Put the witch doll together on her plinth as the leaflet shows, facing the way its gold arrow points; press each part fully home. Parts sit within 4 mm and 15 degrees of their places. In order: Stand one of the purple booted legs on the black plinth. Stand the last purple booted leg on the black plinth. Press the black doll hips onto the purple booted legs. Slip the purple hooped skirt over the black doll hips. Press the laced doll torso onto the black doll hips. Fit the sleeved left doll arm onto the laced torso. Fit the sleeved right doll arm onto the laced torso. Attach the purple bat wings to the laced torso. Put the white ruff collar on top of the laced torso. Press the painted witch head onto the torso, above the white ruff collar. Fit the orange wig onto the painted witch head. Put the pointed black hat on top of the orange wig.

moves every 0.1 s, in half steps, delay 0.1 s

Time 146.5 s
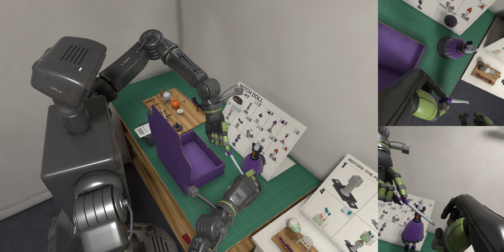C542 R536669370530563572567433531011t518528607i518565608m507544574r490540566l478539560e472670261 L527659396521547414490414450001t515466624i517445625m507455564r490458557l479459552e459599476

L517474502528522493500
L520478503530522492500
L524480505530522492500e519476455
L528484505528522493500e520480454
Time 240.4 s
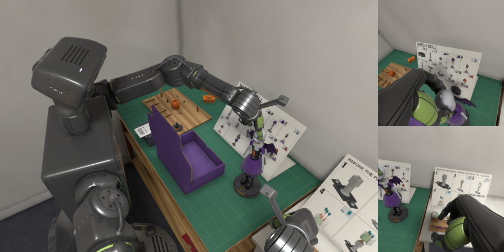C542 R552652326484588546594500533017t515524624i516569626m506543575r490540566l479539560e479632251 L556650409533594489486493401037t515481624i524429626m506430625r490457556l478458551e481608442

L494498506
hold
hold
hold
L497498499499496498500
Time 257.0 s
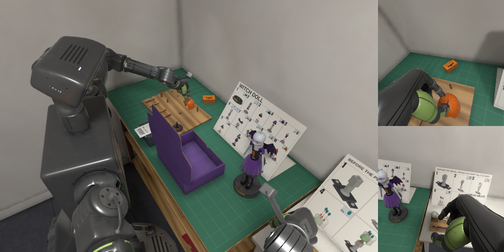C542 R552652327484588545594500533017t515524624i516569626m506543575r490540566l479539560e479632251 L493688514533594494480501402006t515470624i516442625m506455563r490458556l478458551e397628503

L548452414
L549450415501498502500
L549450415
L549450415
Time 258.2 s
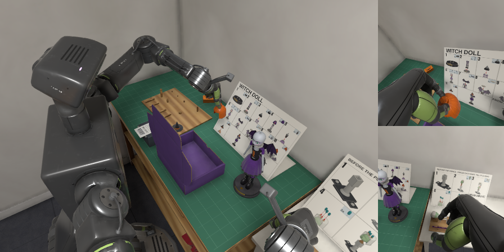C542 R552652327484588546594500533017t515524624i516569626m506543575r490540566l479539560e479632251 L527656458531595497483502402006t515470624i516442625m506455563r490458556l478458551e449609488

L547448416500500500500e566472426
L546450419e562474422
L546450419500500500500e552464413
L546450419500498500500e545454404
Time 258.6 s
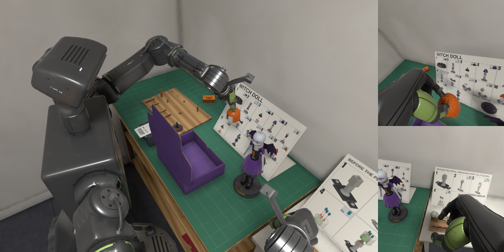C542 R552652327484588546594500533017t515524624i516569626m506543575r490540566l479539560e479632251 L538645439530595497484502401006t515470624i516442625m506455563r490458556l478458551e464603472

L545450417
L545448417502500499500
L546450419
L543460425500498500500
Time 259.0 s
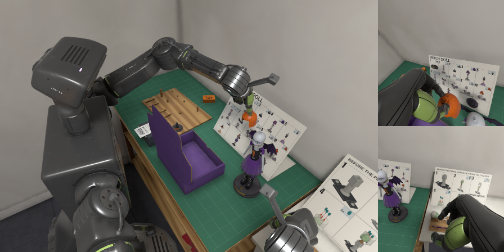C542 R552652326484588546594500533017t515524624i516569626m506543575r490540566l479539560e479632251 L549635421529596499484503401006t515470624i516442625m506455563r490458556l478458551e473596451

L536480437
L523506460
L507532484
L498534501
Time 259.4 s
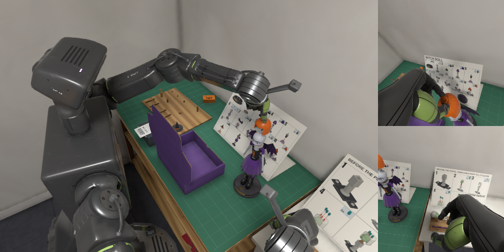C542 R552652326484588546594500533017t515524624i516569626m506543575r490540566l479539560e479632251 L556633408529596499485503401006t515470624i516442625m506455563r490458556l478458551e479597432

L497516506
hold
hold
hold
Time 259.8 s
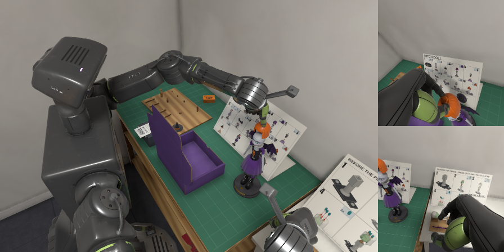C542 R552652327484588545594500533017t515524624i516569626m506543575r490540566l479539560e479632251 L556637409529596499485503401006t515470624i516442625m506455563r490458556l478458551e479599433

hold
L495498503
L494498506
L494498506
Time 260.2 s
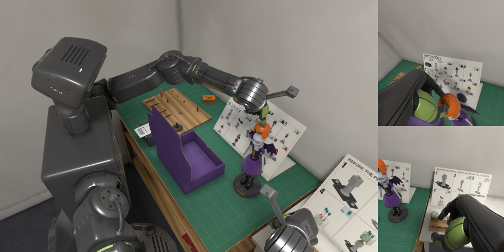C542 R552652327484588546594500533017t515524624i516569626m506543575r490540566l479539560e479632251 L556637409529596499485503401006t515470624i516442625m506455563r490458556l478458551e479599433

hold
hold
L497498502501494502500
L498500501500488504500
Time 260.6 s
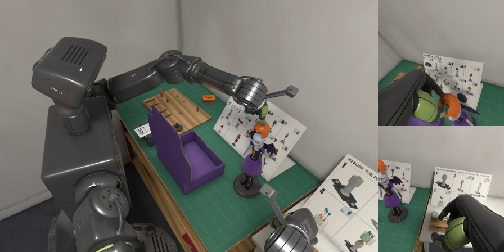C542 R552652327484588546594500533017t515524624i516569626m506543575r490540566l479539560e479632251 L556637409529596499486503401006t515470624i516442625m506455563r490458556l478458551e479599434

L498502501498486505500
L497502502498486505500
L497506504499490503500
L497512502
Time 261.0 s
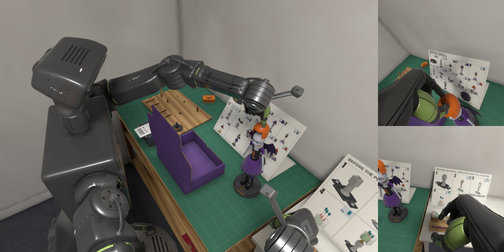C542 R552652326484588546594500533017t515524624i516569626m506543575r490540566l479539560e479632251 L556638409525597501496502400006t515470624i516442625m506455563r490458556l478458551e480601428

L497516502
L497516502
L497516502
L497516502
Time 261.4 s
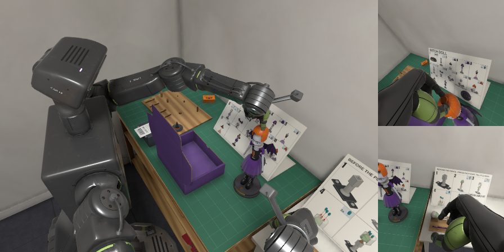C542 R552652327484588546594500533017t515524624i516569626m506543575r490540566l479539560e479632251 L556641409525597501497502400006t515470624i516442625m506455563r490458556l478458551e481603428

L497516502
L495516503
L495516503t503487496i502511496r500499500
L497514502
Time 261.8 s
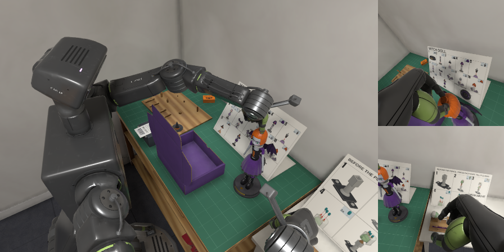C542 R552652327484588546594500533017t515524624i516569626m506543575r490540566l479539560e479632251 L556645409525597501497502400006t515470624i516442625m506455563r490458556l478458551e482605429

hold
hold
L496498500
hold
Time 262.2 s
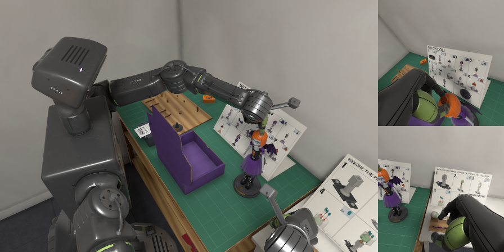C542 R552652327484588546594500533017t515524624i516569626m506543575r490540566l479539560e479632251 L556647409525597501497502400006t516470624i516442625m506455563r490457556l478458551e482606430

hold
hold
L497502502
L497506502
L497506502
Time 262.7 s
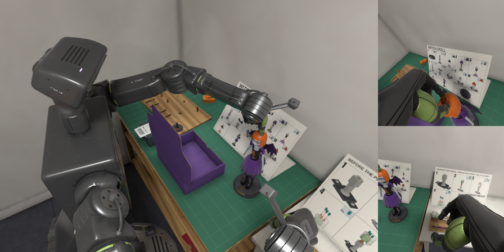C542 R552652327484588546594500533017t515524624i516569626m506543575r490540566l479539560e479632251 L556648409525597501497502400006t516470624i516442625m506455563r490457556l478458551e482606430

L498508501
hold
hold
hold
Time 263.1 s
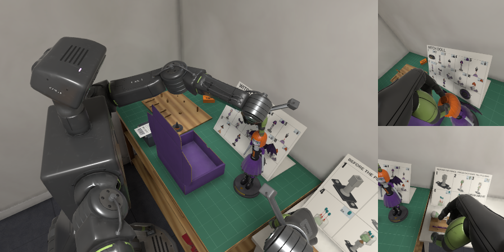C542 R552652327484588546594500533017t515524624i516569626m506543575r490540566l479539560e479632251 L556648409526597502497502400006t516470624i516442625m506455563r490457556l478458551e482607430

L498508501
hold
L498510501
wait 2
L497504499
L496498500t501487496
L497494502
L497490502
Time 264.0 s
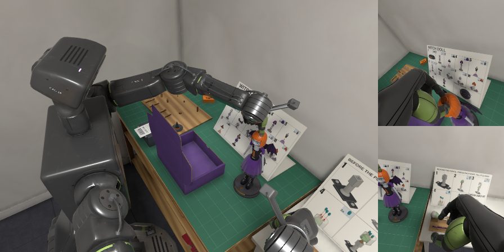C542 R552652327484588546594500533017t515524624i516569626m506543575r490540566l479539560e479632251 L556648409525597501497502400006t516470624i516442625m506455563r490457556l478458551e482607430

hold
L493492499
hold
L497496502
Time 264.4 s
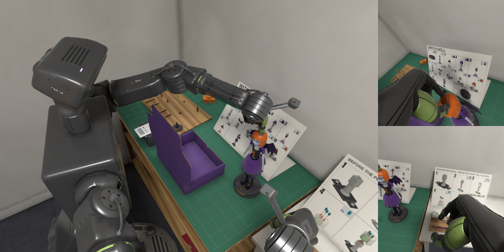C542 R552652327484588546594500533017t515524624i516569626m506543575r490540566l479539560e479632251 L556647409525597501497502400006t516470624i516442625m506455563r490457556l478458551e482606430

hold
hold
L497502502
L497504502
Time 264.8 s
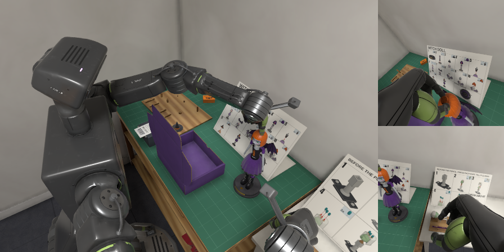C542 R552652327484588546594500533017t515524624i516569626m506543575r490540566l479539560e479632251 L556647409525597501497502400006t516470624i516442625m506455563r490457556l478458551e482606429

L497502502
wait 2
Lt500490498i501509497
Lt500497499i500503499
Lt500501500i500499500
Lt501503500i500497500
Lt501505500i500495500
